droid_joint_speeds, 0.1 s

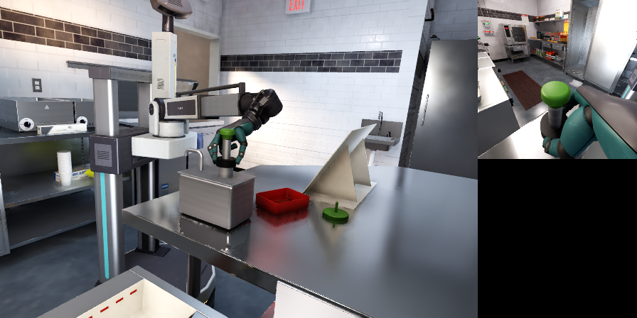R joints 38 96 214 -49 -98 139, 505 -566 1059, 9 -57 -82, -99 -15 -1, 47, tips 15 16 122, 24 78 123, 6 78 123, -8 29 65, -17 31 57. Torso joints 644. Base. Camera 719 -1346 1241, -22 95 -22, 97 23 6

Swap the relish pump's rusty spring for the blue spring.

[0.02, -0.02, 0.158, 0.11, -0.67, 0.66, 0.65, -0.008, -0.107, 0.050, 0.005, 0.049, 0.006, 0.000, 0.065, 0.021, 0.000, 0.000, 0.000, 0.000, 0.000, 0.000, 0.000, 0.000, 0.000, 0.00]
